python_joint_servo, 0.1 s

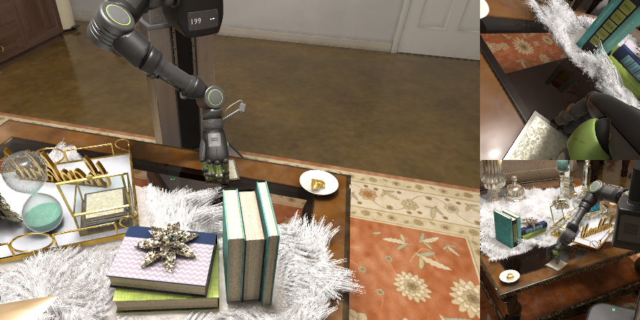R joints 84 45 53 106 37 56 -63, 455 -119 553, -10 14 -99, 88 -44 -15, 50, tips 16 17 113, 25 83 114, 7 84 114, -11 84 111, -28 84 97. Torso joints 602. Camera 1198 -518 1221, -68 42 -60, 51 86 2
arm.servo_j([1.470, 0.791, 0.929, 1.842, 0.649, 0.982, -1.101])
arm.gripper.move(0.050)
arm.move_thumb(0.016, 0.017, 0.113)
arm.move_index(0.025, 0.083, 0.114)
arm.move_middle(0.007, 0.084, 0.114)
arm.move_ring(-0.011, 0.084, 0.111)
arm.move_little(-0.028, 0.084, 0.097)
torso.move(0.602)

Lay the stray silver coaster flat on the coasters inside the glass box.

arm.servo_j([1.456, 0.784, 0.933, 1.899, 0.642, 1.065, -1.002])
arm.gripper.move(0.051)
arm.move_thumb(0.016, 0.016, 0.113)
arm.move_middle(0.007, 0.083, 0.114)
arm.move_little(-0.028, 0.083, 0.097)
